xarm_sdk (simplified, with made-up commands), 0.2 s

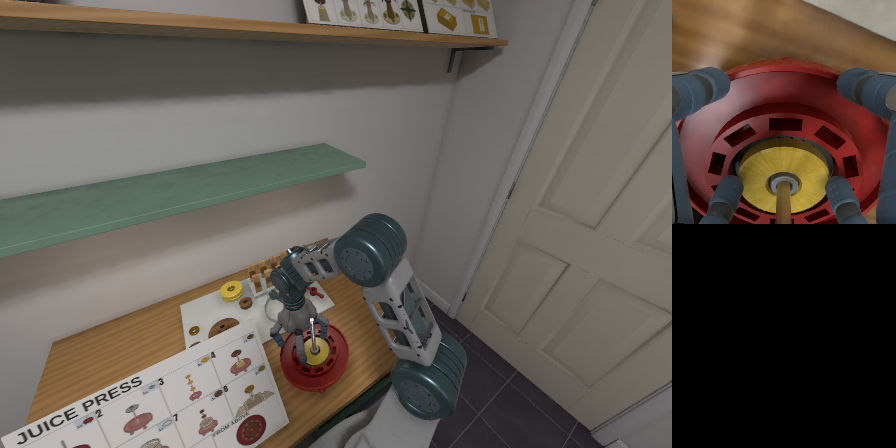R 428 -35 75, -7 -3 -100, -41 -91 5, 108, tips 0 -64 158, 63 0 158, 0 63 158, -62 0 158. Base. Camera 14 114 783, 69 -46 -55, -55 -83 0
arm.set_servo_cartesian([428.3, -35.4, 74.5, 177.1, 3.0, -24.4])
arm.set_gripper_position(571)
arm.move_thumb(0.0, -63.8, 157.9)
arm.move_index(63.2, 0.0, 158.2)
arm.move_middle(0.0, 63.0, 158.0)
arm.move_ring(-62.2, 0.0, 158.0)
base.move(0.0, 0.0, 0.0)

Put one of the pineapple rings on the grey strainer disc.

arm.set_servo_cartesian([428.3, -35.4, 77.4, 177.2, 3.0, -24.3])
arm.set_gripper_position(598)
arm.move_thumb(0.0, -67.8, 156.9)
arm.move_index(67.2, 0.0, 157.2)
arm.move_middle(0.0, 67.0, 157.0)
arm.move_ring(-67.2, 0.0, 157.0)
base.move(0.1, 0.0, 0.0)
